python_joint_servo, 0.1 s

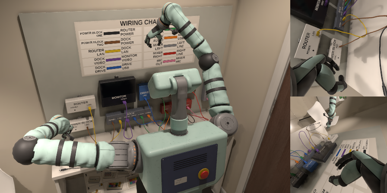R joints 141 42 -63 48 143 -121 2, 524 -80 621, 45 -30 -84, 28 94 -19, 31, tips 13 17 105, 17 61 105, 4 61 105. L joints 54 107 -58 114 84 -36 10, 498 439 159, 21 32 -92, -85 53 -1, 8, tips 15 -24 90, 15 -54 91, 5 -36 62. Torso joints 206. Base. Camera -511 346 921, 82 -30 -48, -34 -94 1
right.servo_j([2.456, 0.740, -1.098, 0.841, 2.489, -2.118, 0.032])
right.gripper.move(0.031)
right.move_thumb(0.013, 0.017, 0.105)
right.move_index(0.017, 0.061, 0.105)
right.move_middle(0.004, 0.061, 0.105)
left.servo_j([0.938, 1.859, -1.014, 1.993, 1.473, -0.626, 0.173])
left.gripper.move(0.008)
left.move_thumb(0.015, -0.024, 0.090)
left.move_index(0.015, -0.054, 0.091)
left.move_middle(0.005, -0.036, 0.062)
torso.move(0.206)
base.move(0.000, 0.000, 0.000)

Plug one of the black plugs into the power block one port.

right.move_thumb(0.013, 0.017, 0.104)
right.move_index(0.018, 0.061, 0.106)
left.servo_j([0.885, 1.846, -1.028, 2.019, 1.249, -0.661, 0.499])
left.gripper.move(0.009)
left.move_middle(0.005, -0.036, 0.063)
